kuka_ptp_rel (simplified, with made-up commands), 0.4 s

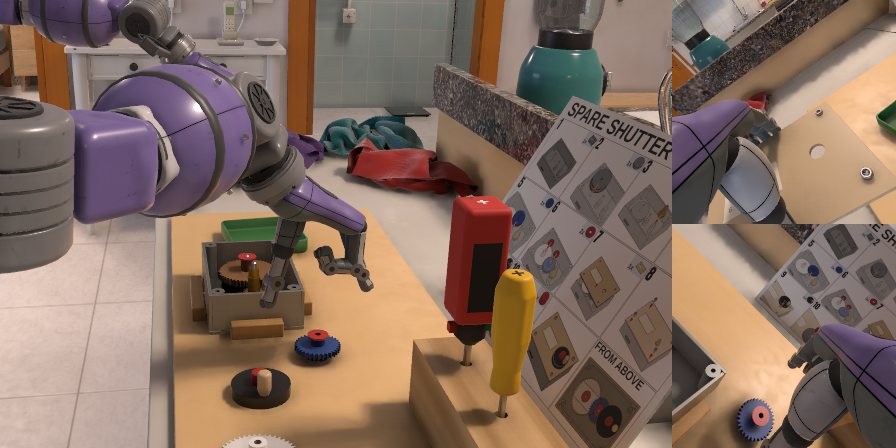R joints 118 49 -91 111 -123 64 -125, 562 -125 90, 0 0 -100, 97 26 0, 70, tips 15 -12 123, 15 104 124, 6 44 74, -10 41 66. L joints 74 95 -46 110 79 -44 23, 500 430 132, 11 -4 -99, -99 0 -11, 96, tips 14 17 120, 22 -112 120, 4 -112 121, -12 -112 119. Torso joints 354. Base. Camera 414 -905 445, 19 92 -33, 98 -19 3

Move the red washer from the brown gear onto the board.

R: PTP_REL {A1 1.45, A2 -9.10, A3 0.71, A4 2.59, A5 -1.53, A6 6.40, A7 7.90}
R: GRIP(46.3)
R: SET_thumb({thumb_x 0.2, thumb_y 16.1, thumb_z -3.4})
R: SET_index({index_x 0.0, index_y -14.7, index_z -3.0})
